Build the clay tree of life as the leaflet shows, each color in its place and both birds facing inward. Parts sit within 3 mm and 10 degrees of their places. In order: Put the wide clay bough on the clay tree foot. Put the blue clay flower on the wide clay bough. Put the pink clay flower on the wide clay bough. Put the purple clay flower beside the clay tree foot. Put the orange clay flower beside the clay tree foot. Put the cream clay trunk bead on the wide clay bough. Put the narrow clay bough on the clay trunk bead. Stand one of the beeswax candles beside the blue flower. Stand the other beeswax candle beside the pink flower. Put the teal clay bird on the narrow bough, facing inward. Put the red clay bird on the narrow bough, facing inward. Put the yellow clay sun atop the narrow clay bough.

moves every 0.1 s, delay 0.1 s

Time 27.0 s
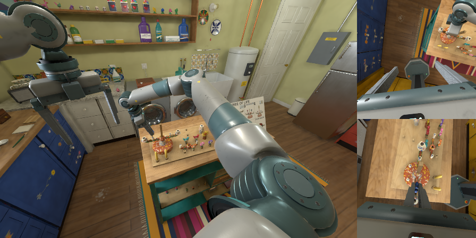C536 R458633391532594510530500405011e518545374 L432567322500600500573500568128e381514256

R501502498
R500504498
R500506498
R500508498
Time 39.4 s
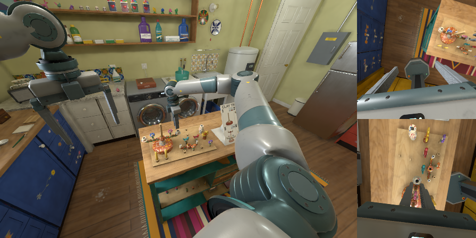C536 R503631404508600503530500405023e579548370 L432567322500600500573500568128e381514256

R575518493499500504500
R575518489499500504507
R574519486499500503500
R572519484498500503500
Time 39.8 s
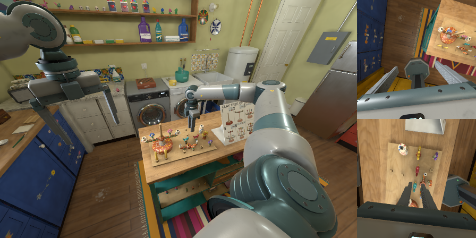C536 R528637402503600502531501405030e602555358 L431567322500600500573500568128e380514256

R569521482
R564522482499500501500
R547523485
R530521490
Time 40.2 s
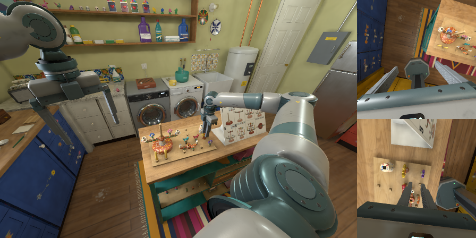C536 R551645397500600500531500405030e618560344 L431567322500600500573500568128e380515256

R514514495
R506507497500500500500
hold
hold
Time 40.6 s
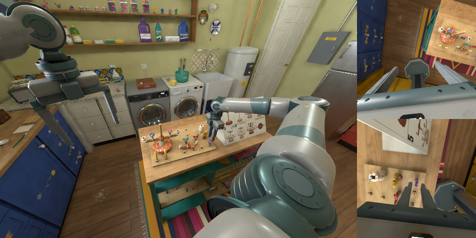C536 R556650395500600500531500405030e620561342 L431567322500600500573500568128e380515256

R500499499
hold
hold
hold
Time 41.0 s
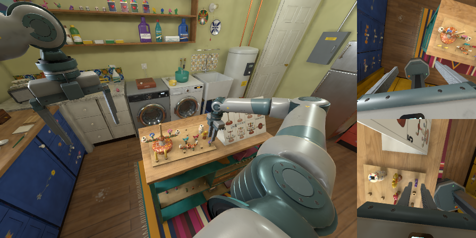C536 R556650396500600500531500405030e619561342 L431567322500600500573500568128e380515256

hold
hold
R500510498
R499521498
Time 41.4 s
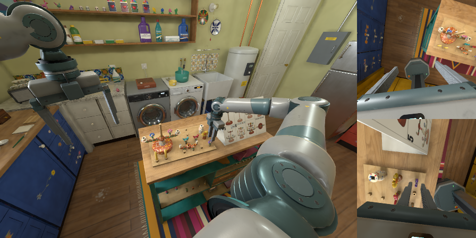C536 R556651396500600500531500405030e619561342 L431567322500600500573500568128e380515256

R499526498
R499524499
R500516499
hold
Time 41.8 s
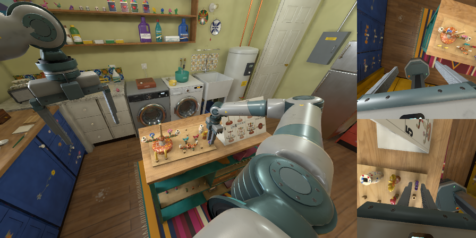C536 R556659395500600500531500405030e617561344 L431567322500600500573500568128e380515256

R500502498
hold
hold
R500499499500500500491
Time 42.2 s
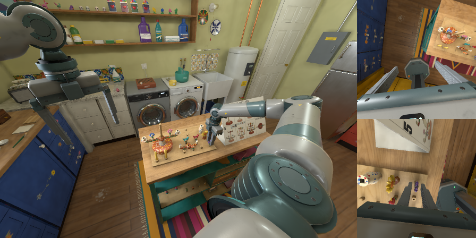C536 R556660395500600500531500405030e617561345 L431567322500600500573500568128e380514256

hold
hold
hold
R500498499501500500487
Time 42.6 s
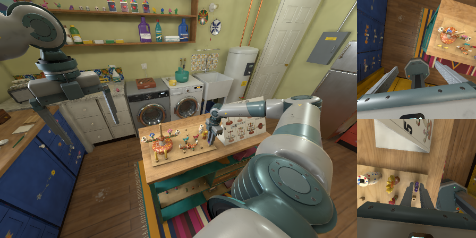C536 R556660395500600500531500405021e617561345 L431567322500600500573500568128e380514256

hold
hold
R500499498
R500499498500500500496
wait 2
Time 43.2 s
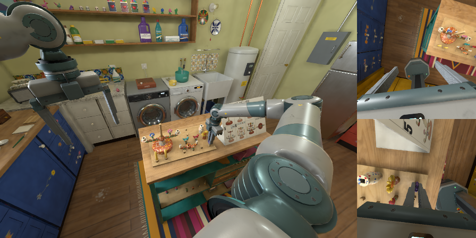C536 R556660395500600500531500405011e617561344 L431567322500600500573500568128e380515256

R500496499
R500492499
R500487499
R499482499
R496474503
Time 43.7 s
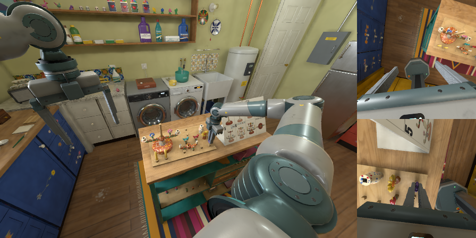C536 R556657395500600500531500405011e618561344 L431567322500600500573500568128e380515256

R489467509
R477463519
R464462528
R452467533e456485539 Le501501502
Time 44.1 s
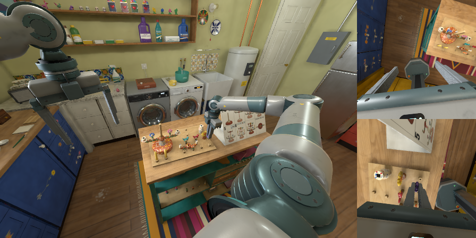C536 R550646402500600500531500405011e614559348 L431567323500600500573500568128e380515256

R443473533
R437478530
R433482526
R431488518
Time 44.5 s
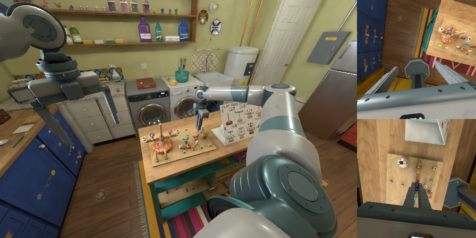C536 R530638412500600500531500405011e596553361 L431567322500600500573500568128e380515256

R429493512
R428497505e437491527
R427500498e437491523
R428503491
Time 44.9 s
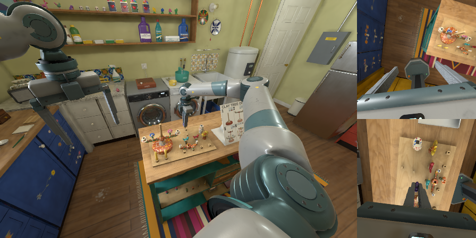C536 R505637415501600500531500405011e576550371 L431567322500600500573500568128e380514256

R429506486
R435511480
R443515478500501501500
R460518481
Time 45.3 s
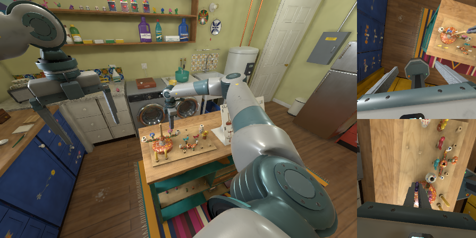C536 R483641410501600500531500405011e558550376 L431567322500600500573500568128e381514256

R476518487
R489513493
R496506496
hold
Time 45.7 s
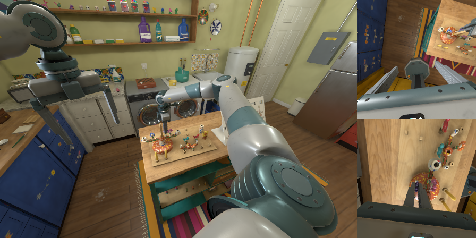C536 R477646408500600500530500405011e552552376 L432567322500600500573500568128e381514256

hold
R500499498
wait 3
R500501498
R500504498
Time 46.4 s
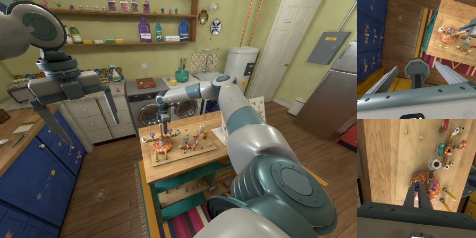C536 R477646407500600500530500405011e552552376 L432567322500600500573500568128e381514256

R499506498
R499507499
R500508499
R500508499
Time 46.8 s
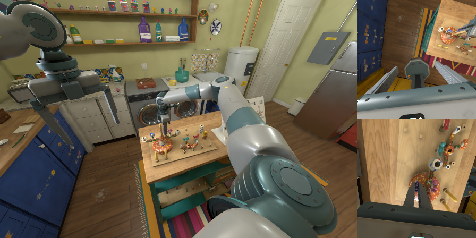C536 R477649407500600500530500405011e552553377 L432567322500600500573500568128e381514256

R500509498501500500500
R499508498
hold
R500501498500500500500
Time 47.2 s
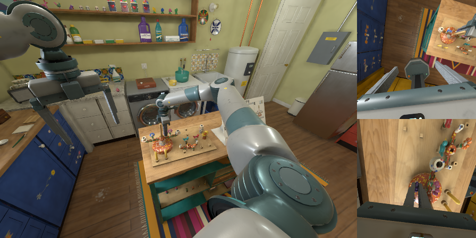C536 R477652407500600501530500405011e551555377 L431567322500600500573500568128e381514256

hold
hold
hold
R500500498500500500512
hold
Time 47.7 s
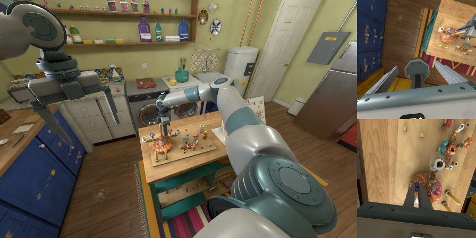C536 R477652407500600501530501405011e551555377 L431567322500600500573500568128e381514256

hold
R500498499
hold
hold
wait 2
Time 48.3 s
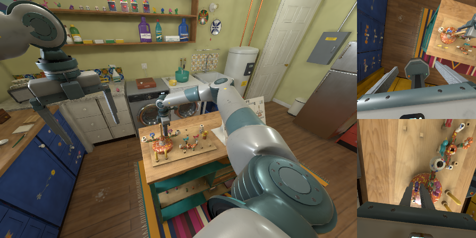C536 R477652407500600501530500405023e551555377 L432567322500600500573500568128e381514256

R500498499
hold
R500498499
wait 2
R500494499e496495500
R500488499
R500478498
R502472500
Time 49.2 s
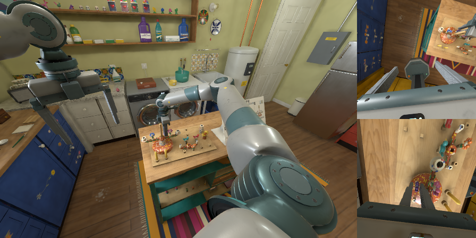C536 R477650408500600501530501405023e551552376 L432566322500600500573500568128e381514256

R511470510500500498500
R523474523501500496500
R540481534502500493500
R555488537503500491500
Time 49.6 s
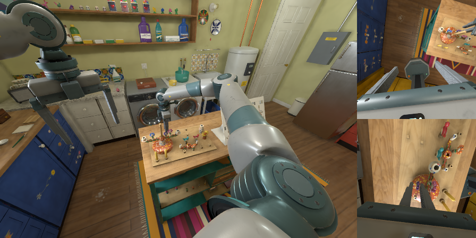C536 R481641413503600501530500405023e554549376 L432566322500600500573500568128e381514256

R567494525503500490500
R573498507503500490504e537497493
R570502481504500490500e545498490
R563505461504500490507e548499487
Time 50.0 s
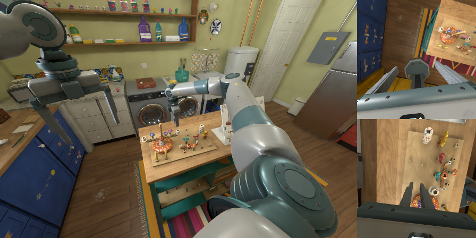C536 R503639420513599504530500405027e567548373 L432567322500600500573500568128e381514255

R552507445503500491500e545502486
R542509436
R532512432500500496500
R525514435
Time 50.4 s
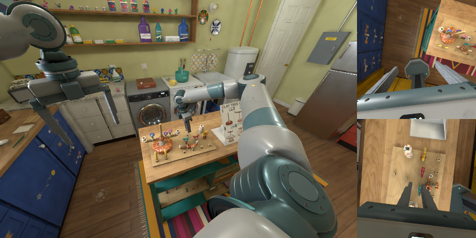C536 R521642403522597508530501405030e583550368 L431567322500600500573500568128e380514256

R517517449
R509518466
R504514482
hold
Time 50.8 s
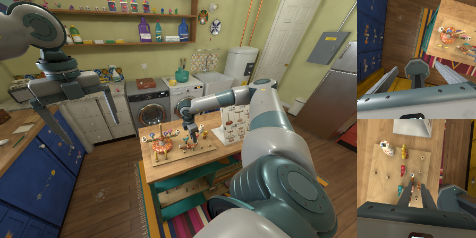C536 R526648387523597508530501405030e588553366 L431567322500600500573500568128e380514256

hold
hold
hold
R500510497
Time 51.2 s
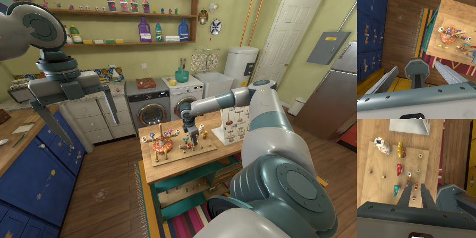C536 R526650386523597507530500405030e589553366 L431567322500600500573500568128e380514256

R500522497
R500528497
R499525498
R499516499
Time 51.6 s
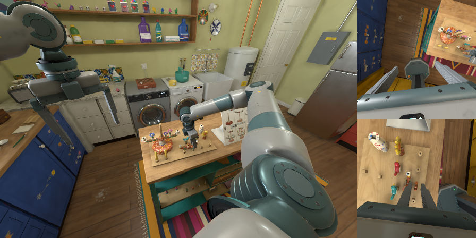C536 R526658386524597507530500405030e586556367 L431567322500600500573500568128e380514256

R500508498
hold
R500500498
hold
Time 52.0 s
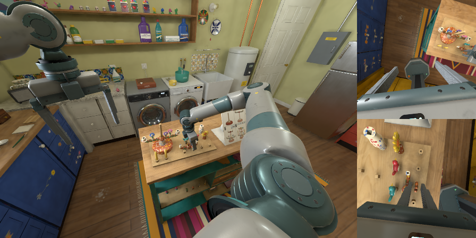C536 R526660385523597507530500405030e586557367 L431567322500600500573500568128e380514256

R500499499500500500491
hold
hold
hold
R500499499500500500487
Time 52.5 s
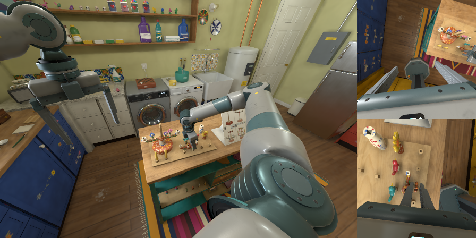C536 R526660386523597507530500405021e586557367 L431567322500600500573500568128e380514256

hold
R500499498
hold
R500499498501500500495
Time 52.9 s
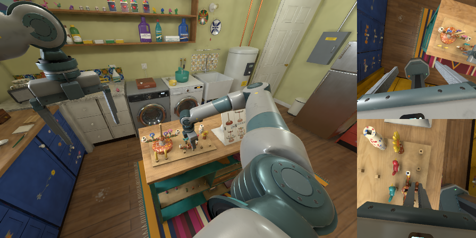C536 R526660386523597507530500405011e586557367 L431567322500600500573500568128e380514256

hold
hold
hold
R500496498
R500493498
